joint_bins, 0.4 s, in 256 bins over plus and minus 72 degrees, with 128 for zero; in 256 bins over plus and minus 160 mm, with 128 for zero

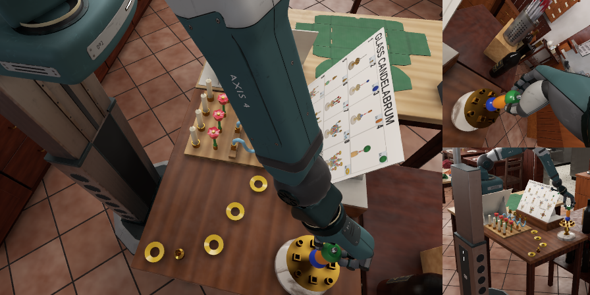R joints 24 63 89 -8 -12, 642 -254 260, -4 -12 -99, 97 -25 -1, 30, tips 15 24 125, 21 69 125, 4 68 125. Torso joints 936. Base. Camera 476 -380 799, -15 50 -86, 98 21 -5

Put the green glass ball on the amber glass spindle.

128 128 128 128 128 105 127 114 130 129 138 129 128 136 129 128 128 128 128
